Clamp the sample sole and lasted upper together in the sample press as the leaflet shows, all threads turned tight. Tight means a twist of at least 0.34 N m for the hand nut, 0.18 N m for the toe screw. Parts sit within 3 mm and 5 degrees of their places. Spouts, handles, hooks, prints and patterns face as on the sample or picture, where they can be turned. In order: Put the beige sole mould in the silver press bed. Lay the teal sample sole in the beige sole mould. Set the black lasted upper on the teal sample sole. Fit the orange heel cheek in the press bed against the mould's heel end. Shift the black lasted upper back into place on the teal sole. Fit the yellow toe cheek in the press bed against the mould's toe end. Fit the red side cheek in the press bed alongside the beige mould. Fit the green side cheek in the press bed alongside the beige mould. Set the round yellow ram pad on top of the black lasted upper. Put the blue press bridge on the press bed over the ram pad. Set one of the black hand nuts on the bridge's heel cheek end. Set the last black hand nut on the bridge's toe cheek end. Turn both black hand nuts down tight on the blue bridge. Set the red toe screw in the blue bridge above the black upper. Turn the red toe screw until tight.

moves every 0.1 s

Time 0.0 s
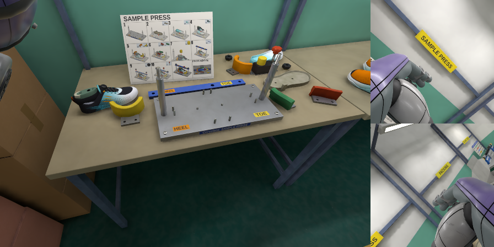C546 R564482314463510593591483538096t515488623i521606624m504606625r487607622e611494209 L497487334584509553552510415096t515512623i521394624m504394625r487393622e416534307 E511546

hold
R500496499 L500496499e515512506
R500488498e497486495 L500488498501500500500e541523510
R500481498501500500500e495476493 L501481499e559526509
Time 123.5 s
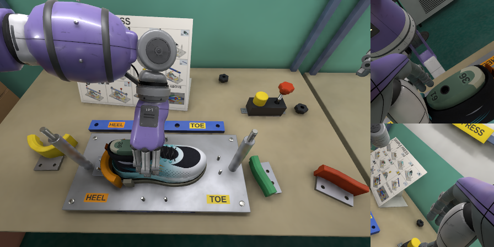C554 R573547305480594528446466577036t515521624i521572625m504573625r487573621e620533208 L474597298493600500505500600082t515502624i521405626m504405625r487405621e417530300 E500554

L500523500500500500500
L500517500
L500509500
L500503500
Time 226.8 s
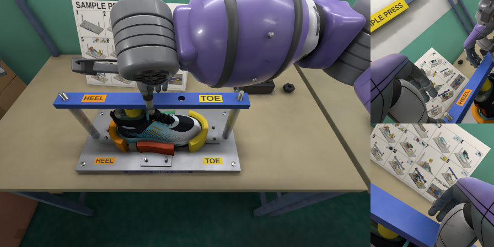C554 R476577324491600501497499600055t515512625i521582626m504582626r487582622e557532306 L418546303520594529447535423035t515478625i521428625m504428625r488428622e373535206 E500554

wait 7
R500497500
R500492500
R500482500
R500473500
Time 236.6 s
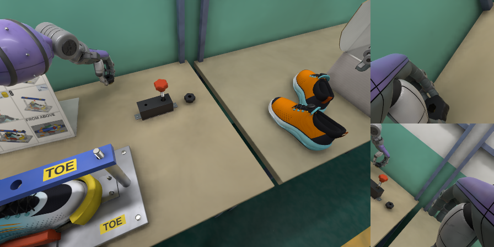C554 R574547305480594528446466577055t515512625i521582626m504582626r487582622e620532207 L424608381500600500488500401033t515480624i521432625m504431625r488436622e398540288 E500554

L500499500
L500493500
L500485500
L500470500
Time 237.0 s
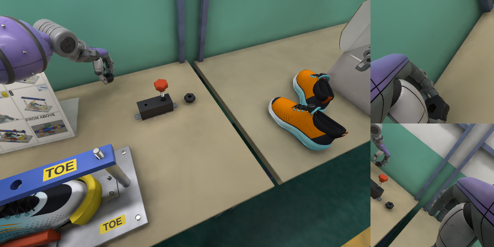C554 R574547305480594528446466577055t515512625i521582626m504582626r487582622e620532207 L424605381500600500488500401033t515480624i522432625m504431625r488439622e398539288 E500554

L500458500
L501448500
L500446500e496475498
L501445500e498473498
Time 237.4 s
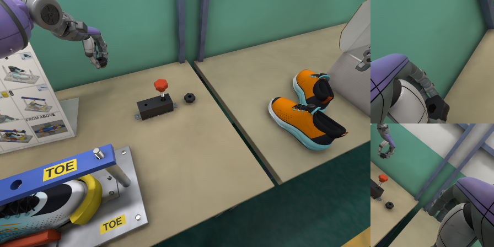C554 R574547305480594528446466577055t515512625i521582626m504582626r487582622e620532207 L424587381500600500488500401033t515480624i522432625m504431625r488439622e396531286 E500554

L500443500
L500444500
L500445500
L501449500
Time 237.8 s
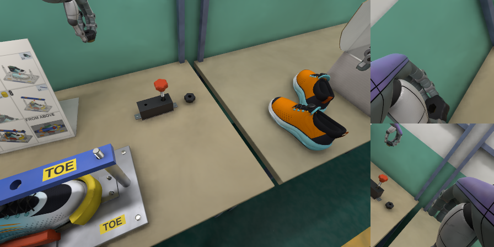C554 R574547305480594528446466577055t515512625i521582626m504582626r487582622e620532207 L424564381500600500488500401033t515480624i522432625m504431625r488439622e396521286 E500554

L501452500
L501463500
L500477500e505488501
L500489500e503491501
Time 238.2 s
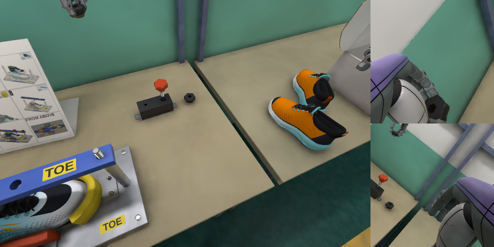C554 R574547305480594528446466577055t515512625i521582626m504582626r487582622e620532207 L424549381500600500488500401033t515480624i522432625m504431625r488439622e398515287 E500554

hold
hold
hold
B500500503
B499498511
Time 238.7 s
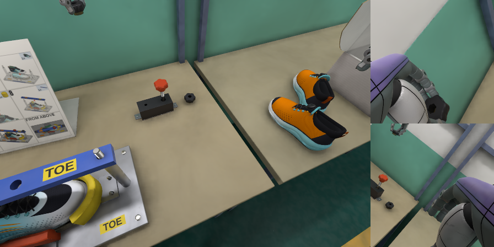C554 R574547305480594528446466577055t515512625i521582626m504582626r487582622e620532207 L424548381500600500488500401033t515480624i522432625m504431625r488439622e399514287 E500554

B497496522
L500499500 B495493535
B494491546
B493489557
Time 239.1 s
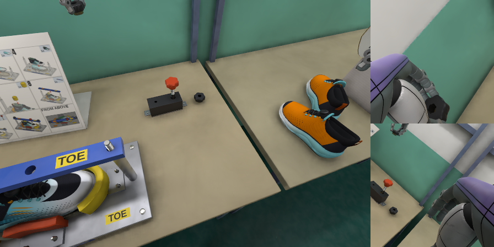C554 R574547305480594528446466577055t515512625i521582626m504582626r487582622e620532207 L424548381500600500488500401033t515480624i522432625m504431625r488439622e399514287 E500554

B493488566
B492486572
B492485577
B491484581
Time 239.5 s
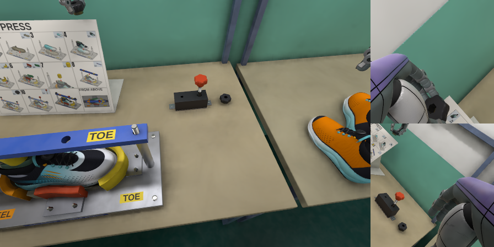C554 R574547305480594528446466577055t515512625i521582626m504582626r487582622e620532207 L424548381500600500488500401033t515480624i522432625m504431625r488439622e399514287 E500554

B491484585
B490484583
B491485582
B492486576
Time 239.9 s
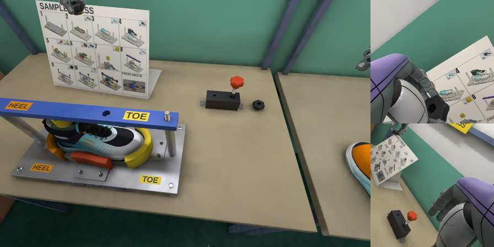C554 R574547305480594528446466577055t515512625i521582626m504582626r487582622e620532207 L424548381500600500488500401033t515480624i522432625m504431625r488439622e399514287 E500554

B492487572
B493488563
B493489554
Lm500512496 B495491544
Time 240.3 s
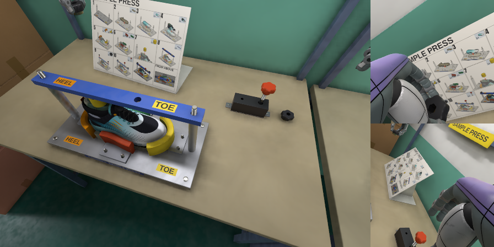C554 R574547305480594528446466577055t515512625i521582626m504582626r487582622e620532207 L424548381500600500488500401033t515480624i522432625m504431625r488439622e399514287 E500554

B496494532
B498497520
hold
hold
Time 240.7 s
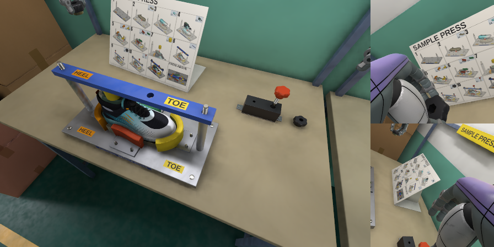C554 R574547305480594528446466577055t515512625i521582626m504582626r487582622e620532207 L424548381500600500488500401033t516480624i521432625m504432625r488439622e399514287 E500554

hold
hold
hold
L500500499
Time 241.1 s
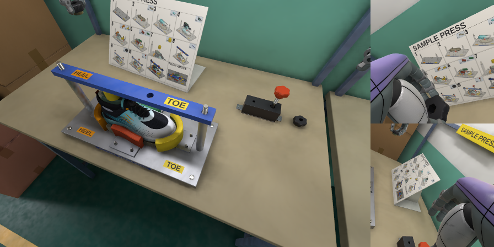C554 R574547305480594528446466577055t515512625i521582626m504582626r487582622e620532207 L424548381500600500488500401033t516480624i521432625m504432625r488439622e399514287 E500554

L498501496500498500500
L495503490500495500500
L491505482500490500500
L487508474500486500500
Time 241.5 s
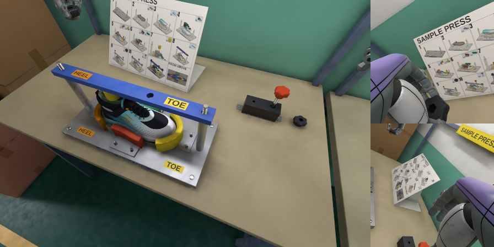C554 R574547305480594528446466577055t515512625i521582626m504582626r487582622e620532207 L421549375500600500498500400033t516480624i521432625m504432625r488439622e395515283 E500554

L485509469500483500500
L484510466501482500500
L484511465500481500500
L483512465500481500500
